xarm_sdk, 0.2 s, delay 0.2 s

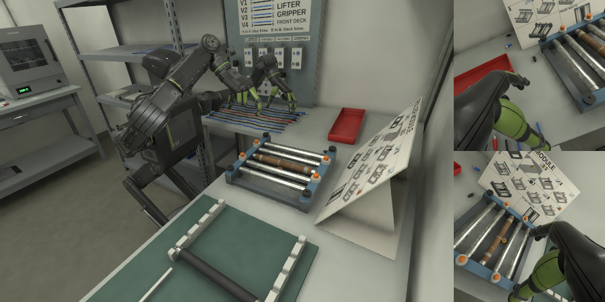R 427 14 257, 0 0 -100, 100 0 0, 96, tips 15 -12 123, 23 106 124, 6 106 125, -10 40 66, -21 39 60. L 420 320 140, -5 -32 -95, -100 0 6, 96, tips 15 12 123, 23 -106 124, 6 -106 125, -10 -40 66, -21 -39 60. Base. Camera 835 -605 552, -54 66 -52, 81 57 -11
right.set_servo_cartesian([426.7, 14.4, 256.6, -179.9, 0.2, 90.0])
right.set_gripper_position(850)
right.move_thumb(15.0, -12.3, 123.0)
right.move_index(23.2, 105.5, 124.3)
right.move_middle(5.9, 106.1, 125.3)
right.move_ring(-10.1, 40.2, 66.5)
right.move_little(-21.1, 39.4, 59.6)
left.set_servo_cartesian([420.5, 319.8, 140.4, 176.7, -18.8, -88.7])
left.set_gripper_position(850)
left.move_thumb(15.1, 12.3, 123.0)
left.move_index(23.2, -105.5, 124.3)
left.move_middle(5.9, -106.2, 125.3)
left.move_ring(-10.1, -40.3, 66.4)
left.move_little(-21.1, -39.4, 59.6)
base.move(0.0, 0.0, 0.0)

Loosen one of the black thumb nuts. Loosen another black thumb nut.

right.set_servo_cartesian([426.8, 14.4, 256.8, -180.0, 0.1, 90.0])
right.move_thumb(14.9, -11.9, 123.1)
right.move_index(23.1, 105.6, 124.3)
right.move_ring(-10.2, 40.2, 66.7)
right.move_little(-20.8, 39.3, 59.6)
left.set_servo_cartesian([427.2, 256.3, 142.5, 177.0, -15.9, -92.1])
left.move_thumb(15.0, 12.0, 123.1)
left.move_index(22.6, -105.6, 124.2)
left.move_middle(5.5, -106.2, 125.3)
left.move_ring(-10.2, -40.4, 66.6)
left.move_little(-20.8, -39.3, 59.6)
base.move(-0.1, -0.1, 0.0)
